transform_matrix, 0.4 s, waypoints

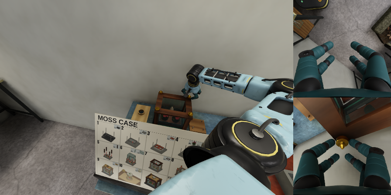R 351 -617 208, 10 -38 -92, 98 19 2, 28, tips 19 -22 131, 19 22 131, -19 14 129, -19 -14 128. L 444 392 297, 1 0 -100, 10 100 0, 36, tips 19 26 131, 19 -26 131, -19 -26 131, -19 26 131. Base. Head -39 44. Camera 116 -52 699, 56 -45 -70, -62 -78 0
right matrix: -0.170 0.981 0.096 0.351 0.905 0.194 -0.379 -0.617 -0.390 0.023 -0.920 0.208; gripper: 0.028; thumb: 0.019 -0.022 0.131; index: 0.019 0.022 0.131; middle: -0.019 0.014 0.129; ring: -0.019 -0.014 0.128
left matrix: -0.995 0.097 0.005 0.444 0.097 0.995 -0.001 0.392 -0.005 0.000 -1.000 0.297; gripper: 0.036; thumb: 0.019 0.026 0.131; index: 0.019 -0.026 0.131; middle: -0.019 -0.026 0.131; ring: -0.019 0.026 0.131
base: 0.000 0.000 0.000
head: -0.675 0.769

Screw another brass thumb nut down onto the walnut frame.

right matrix: -0.865 0.359 0.351 0.363 0.319 0.933 -0.167 -0.607 -0.388 -0.032 -0.921 0.209; gripper: 0.029; middle: -0.019 0.022 0.131; ring: -0.019 -0.022 0.131
left matrix: -0.995 0.097 0.005 0.444 0.097 0.995 0.000 0.393 -0.005 0.000 -1.000 0.297; ring: -0.019 0.025 0.131
